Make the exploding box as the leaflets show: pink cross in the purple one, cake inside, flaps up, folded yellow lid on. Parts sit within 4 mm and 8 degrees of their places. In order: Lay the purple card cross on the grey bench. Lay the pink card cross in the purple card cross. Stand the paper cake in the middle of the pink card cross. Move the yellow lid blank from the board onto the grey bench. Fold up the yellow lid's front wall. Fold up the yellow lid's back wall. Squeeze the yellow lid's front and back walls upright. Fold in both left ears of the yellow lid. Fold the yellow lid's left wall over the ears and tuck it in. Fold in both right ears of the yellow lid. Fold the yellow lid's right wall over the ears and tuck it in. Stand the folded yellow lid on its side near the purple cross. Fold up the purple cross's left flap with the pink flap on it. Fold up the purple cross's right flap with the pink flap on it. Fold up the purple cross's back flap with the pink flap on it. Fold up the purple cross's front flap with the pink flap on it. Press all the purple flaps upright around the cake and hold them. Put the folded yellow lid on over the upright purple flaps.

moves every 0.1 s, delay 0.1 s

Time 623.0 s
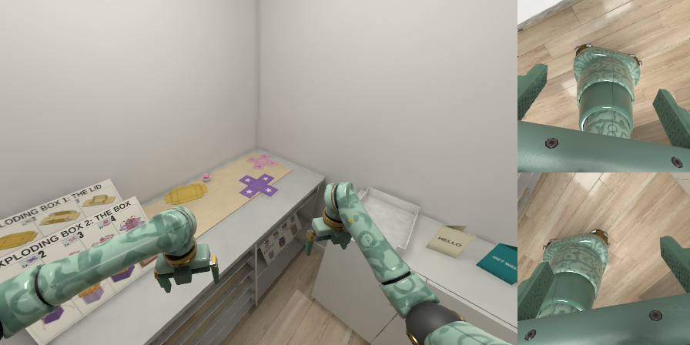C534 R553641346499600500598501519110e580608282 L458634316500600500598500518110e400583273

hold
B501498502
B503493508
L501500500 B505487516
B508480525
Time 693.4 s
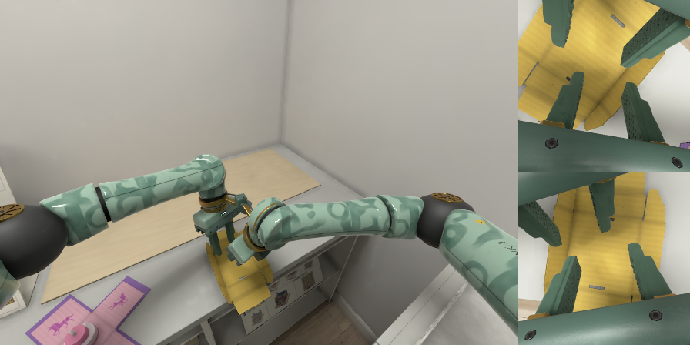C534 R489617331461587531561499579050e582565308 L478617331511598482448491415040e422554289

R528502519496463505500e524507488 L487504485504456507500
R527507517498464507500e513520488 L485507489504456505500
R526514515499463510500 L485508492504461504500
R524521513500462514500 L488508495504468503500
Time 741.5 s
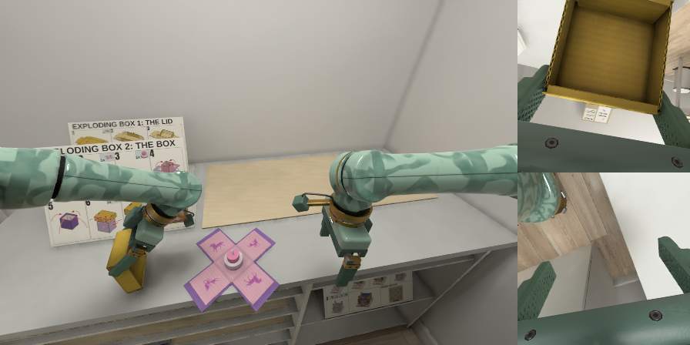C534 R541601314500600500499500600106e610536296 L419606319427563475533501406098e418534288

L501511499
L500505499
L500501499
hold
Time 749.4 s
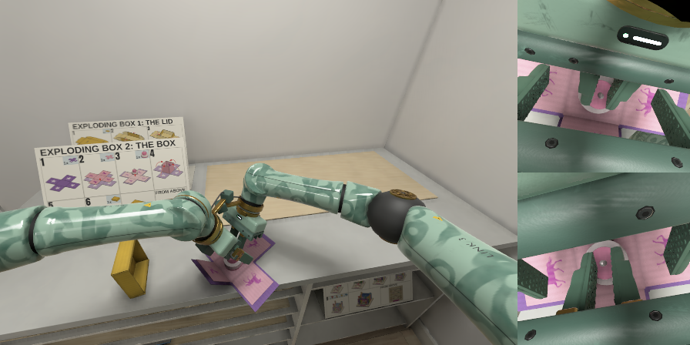C534 R482622329465587464428500569016e563565312 L485617332532589533572500430106e403552282

R504474503 L493478492
R502491500
R500499500
hold
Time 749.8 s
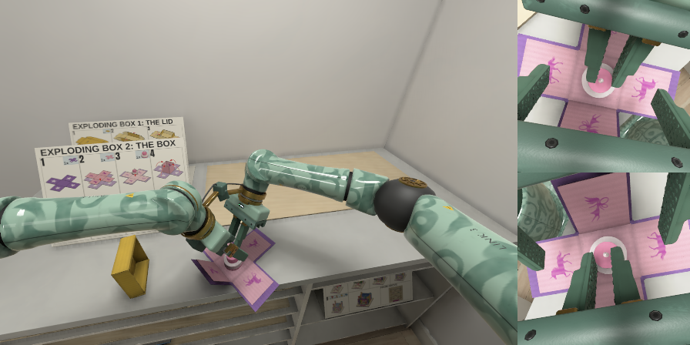C534 R483614331466587464428500569016e564561313 L482610330532589533572500430106e400549281

hold
hold
R499500499
hold
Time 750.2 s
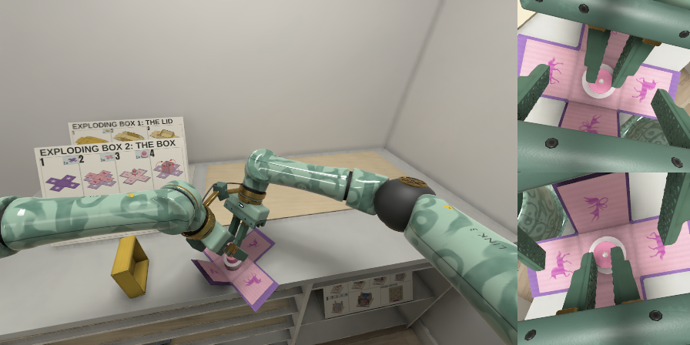C534 R483613331466587464428500569016e564561313 L482610330532589533572500430106e400549281

hold
hold
R513494513506500494540 L498501497501500499460
R528490528513500488540 L497503496502500498460
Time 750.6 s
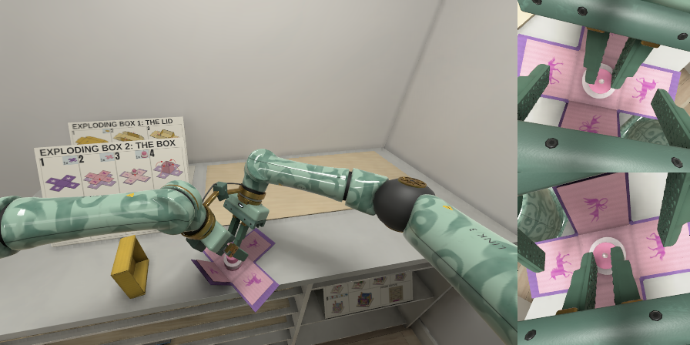C534 R485613333469589467428500569018e564559313 L482610329532589533572500430103e400549280

R537496537518500483540 L501509500502500498460
R540507539521500479540 L505514504502500498460
R528520528519500482540 L504510504502500498460
R513527513513500487518 L501503501501500499482
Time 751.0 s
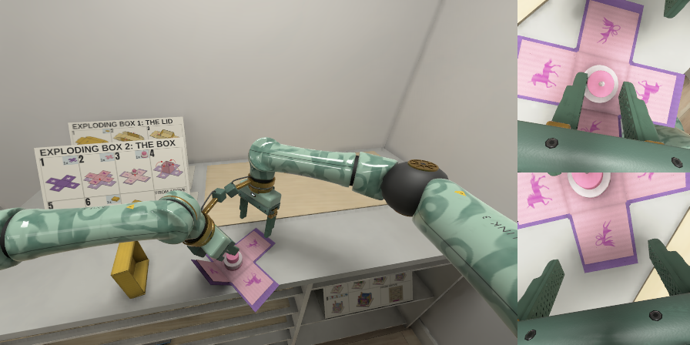C534 R499616348494600494428500569098e565553314 L483614330535587536572500430023e399553279

R504519504507500493500
hold
hold
hold
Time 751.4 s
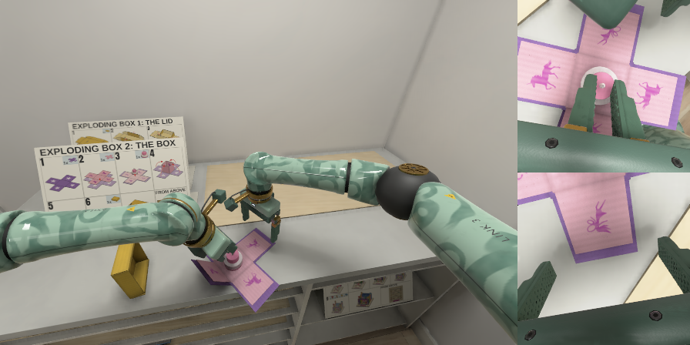C534 R500621349500600500428500569106e563555314 L483614330535586536572500430016e399554280

R502518498500500500488 L501511500500501500500
R503535498500501499500 L503521501
R502532499e496515497 L503521502500501501500
R500520499 L502515502
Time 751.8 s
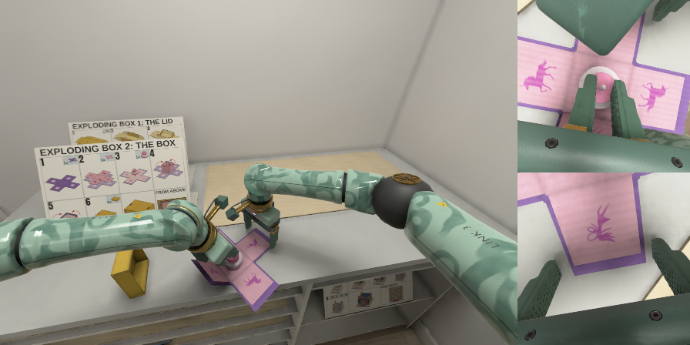C534 R501630349501600500428501570094e563559313 L484620331535587535571500429016e400557280

R500509499 L501507501500500500500
hold
R500502500500500500488
hold
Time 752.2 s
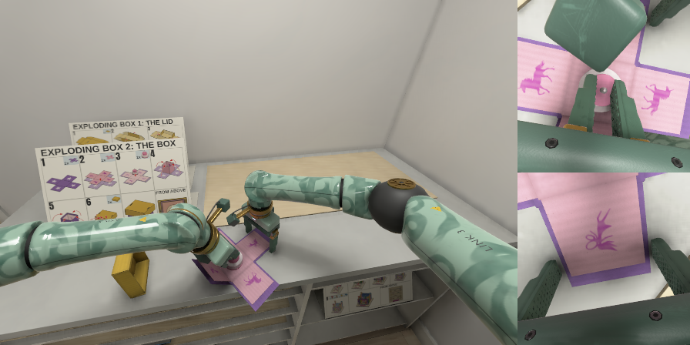C534 R501634349500600500428500570094e562562313 L484622332535586536570500429016e402559280

hold
hold
R500499499502500498500
R500493499506500494494
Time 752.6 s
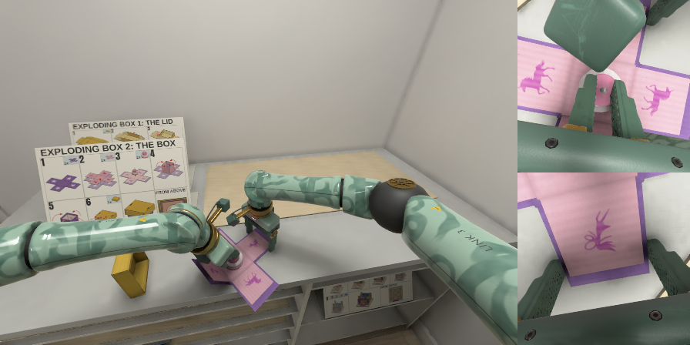C534 R501633349502600502429500570086e562561313 L484622332535586535570500429016e402559280

R499487498506500494500
R497483497503499497500 L500505499
R495482495498499502500
R492479492493499507500
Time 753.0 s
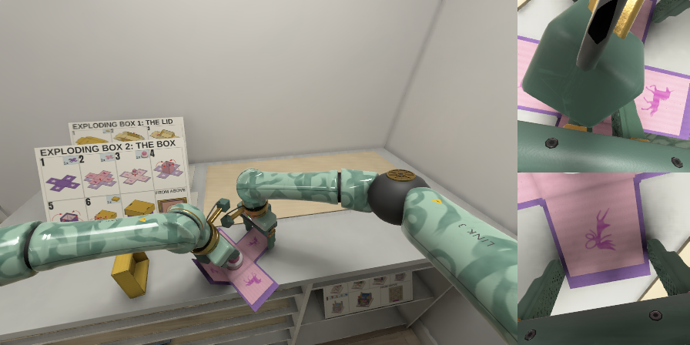C534 R500627348507600507429500570086e561557314 L484622332535586536570500429016e402559280

R489480489491499509500
R487482486492500509500
R485486484491500509500
R483489483490500510500
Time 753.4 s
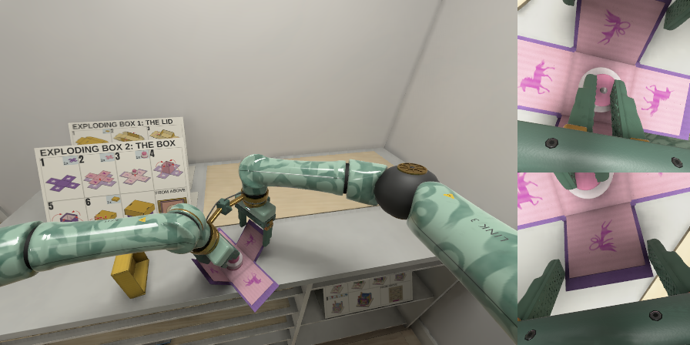C534 R495619343494600494429500570086e563554314 L484622332536586536570500429016e402559280

R482493481490499510500
R481497480490499510500
R480500479489499511500
R482501483490500510500
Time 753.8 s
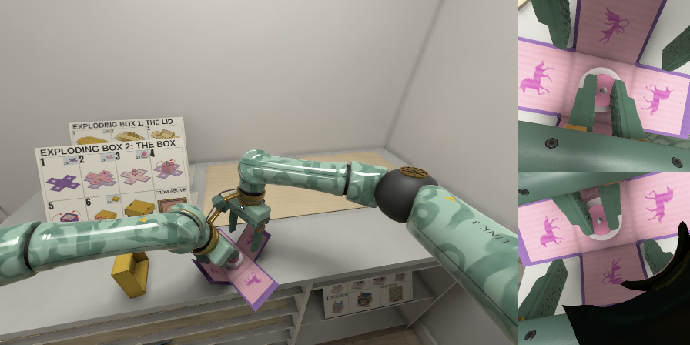C534 R487616334479596479428500570080e563558314 L484622332536586536570500429016e402559280

R490501490494500506500
hold
hold
R500500500500500500503 L500500500500500500500
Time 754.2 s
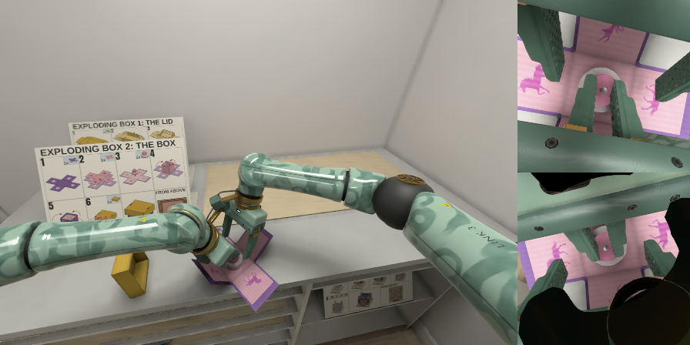C534 R484617332475593474428500570080e563560313 L484622332536586536570500429016e402559280

hold
hold
hold
hold
R500500500500500500523
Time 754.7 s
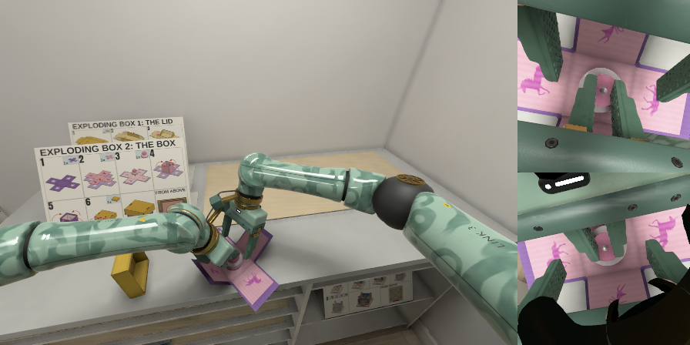C534 R484617331475593474428500570083e563560313 L484622332536586536570500429016e401559280

hold
hold
hold
R503501502501500499490
R509504509506500494500 L501501500
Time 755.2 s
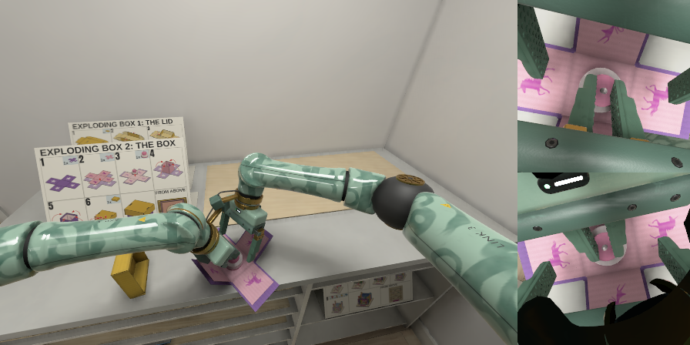C534 R484617332475593474428500570106e563560313 L484622332536586536570500429016e401559280

R515508516510500490500 L501502501
R518509518511500489500 L501505501499499500500
R519509519511500489500 L501507501
R518510519511500489500
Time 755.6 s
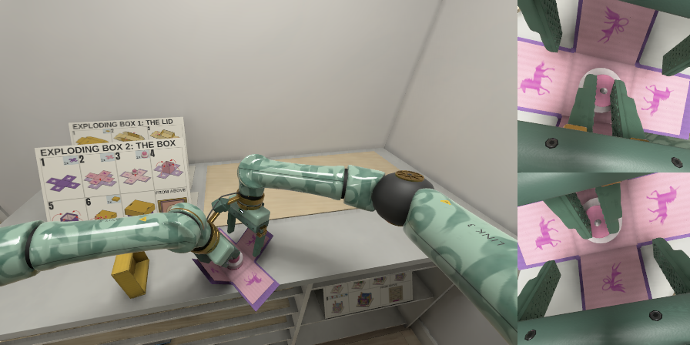C534 R490620338486598486428500570096e563558314 L485622332536586536571500429016e402559281

R518510519511501489500 L501507500
R518510519511500489500
R516509516510500491500
R509509509506500495500
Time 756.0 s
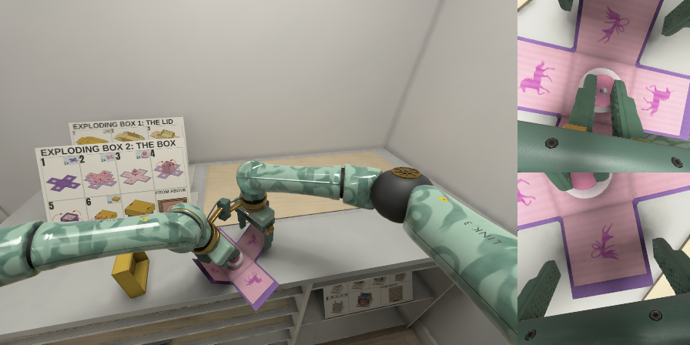C534 R498624346503600502429500570096e561556314 L485622332535586536571500429016e402559281

R502508503
hold
hold
R501500500500500500486
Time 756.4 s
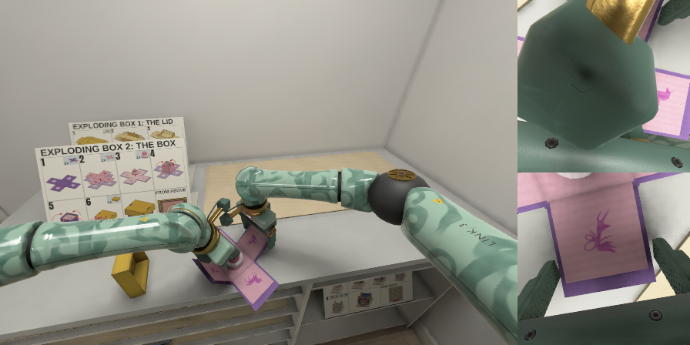C534 R500627348508599508429500570096e560557314 L485622332535586536571500430016e402559281

hold
hold
hold
hold
R497494498497500503494
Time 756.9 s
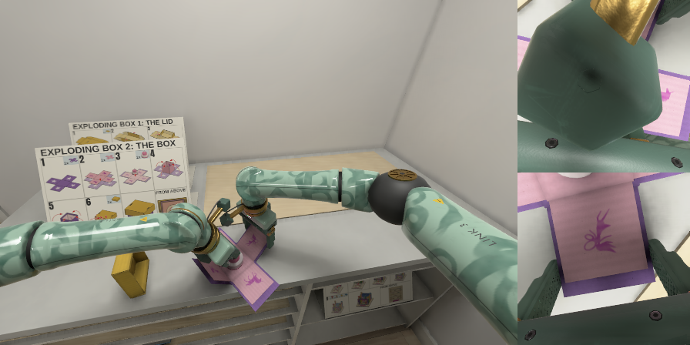C534 R500627348508599508429500570086e561557314 L485622332535586536571500430016e402559281

R493485494493500507500
R489480490491500509500
R487480488491499510500
R484481485490500510500
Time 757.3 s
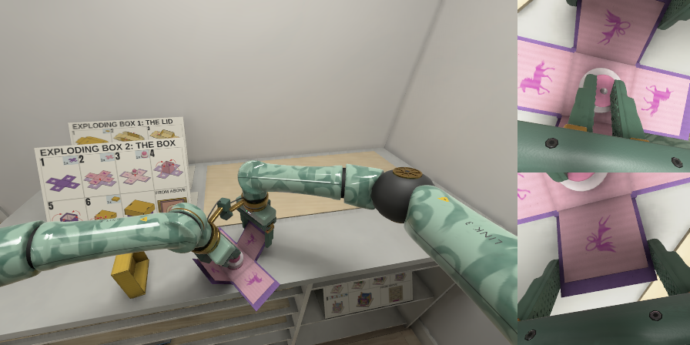C534 R497622345499600499429500570087e562556314 L485622332536586536571500430016e402559280

R483484483489500511500
R482488482489500511500
R480492481489500511500
R480493480489500511500
